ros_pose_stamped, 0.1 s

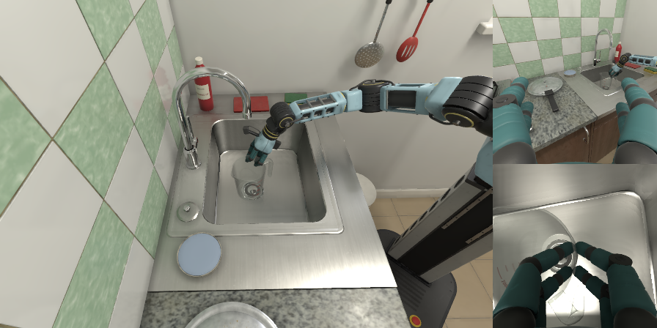R 324 -697 854, 35 -27 -90, -78 -62 -12, 0, tips 18 -8 131, 19 7 130, -19 4 131, -19 -11 131. L 437 109 1198, 30 -95 -10, -95 -30 -5, 112, tips 19 66 131, 19 -66 131, -19 -66 131, -19 66 131. Camera 778 -264 1582, -45 -46 -77, -70 72 -2
right_pose: {position: {x: 0.3239, y: -0.6968, z: 0.8538}, orientation: {x: 0.871, y: -0.436, z: 0.223, w: 0.043}}
right_gripper: {position: 0.0000}
right_thumb: {thumb_x: 0.0183, thumb_y: -0.0076, thumb_z: 0.1306}
right_index: {index_x: 0.0186, index_y: 0.0071, index_z: 0.1302}
right_middle: {middle_x: -0.0186, middle_y: 0.0044, middle_z: 0.1307}
right_ring: {ring_x: -0.0186, ring_y: -0.0110, ring_z: 0.1305}
left_pose: {position: {x: 0.4368, y: 0.1086, z: 1.1976}, orientation: {x: 0.587, y: -0.452, z: 0.551, w: 0.384}}
left_gripper: {position: 0.1117}
left_thumb: {thumb_x: 0.0186, thumb_y: 0.0661, thumb_z: 0.1310}
left_index: {index_x: 0.0186, index_y: -0.0662, index_z: 0.1310}
left_middle: {middle_x: -0.0186, middle_y: -0.0662, middle_z: 0.1310}
left_ring: {ring_x: -0.0186, ring_y: 0.0662, ring_z: 0.1310}

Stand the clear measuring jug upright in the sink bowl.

right_pose: {position: {x: 0.3240, y: -0.6970, z: 0.8533}, orientation: {x: 0.871, y: -0.436, z: 0.223, w: 0.042}}
right_gripper: {position: 0.0058}
right_thumb: {thumb_x: 0.0183, thumb_y: -0.0126, thumb_z: 0.1306}
right_index: {index_x: 0.0186, index_y: 0.0121, index_z: 0.1302}
right_middle: {middle_x: -0.0186, middle_y: 0.0094, middle_z: 0.1307}
right_ring: {ring_x: -0.0186, ring_y: -0.0160, ring_z: 0.1305}
left_pose: {position: {x: 0.4368, y: 0.1084, z: 1.1975}, orientation: {x: 0.586, y: -0.452, z: 0.552, w: 0.384}}
